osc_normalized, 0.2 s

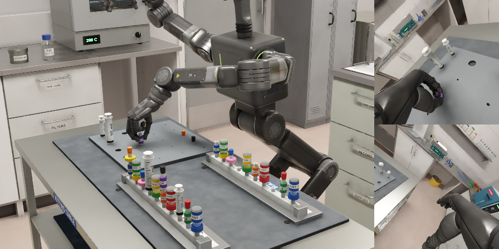R 371 -396 1272, 0 0 -100, 100 0 0, 96, tips 15 -12 123, 21 106 124, 4 106 125, -13 107 122, -28 104 102. L 555 118 903, 0 0 -100, -96 27 0, 10, tips 15 -33 125, 24 -56 126, 6 -59 125, -10 -41 66, -21 -39 59. Base. Camera 1241 1654 1534, -46 -82 -33, -87 50 -2

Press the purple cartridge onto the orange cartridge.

[0.000, 0.000, 0.000, 0.000, 0.000, 0.000, -1.00, 0.000, 0.000, 0.000, 0.000, 0.000, 0.000, 0.000, 0.000, 0.000, 0.000, 0.000, 0.000, 0.000, 0.000, 0.000, -0.020, 0.069, 0.087, 0.000, 0.000, 0.000, 1.00, 0.007, -0.072, -0.037, -0.009, 0.037, -0.020, -0.007, 0.038, -0.020, 0.000, 0.000, -0.006, 0.002, 0.000, -0.014, 0.000, 0.000, 0.000]
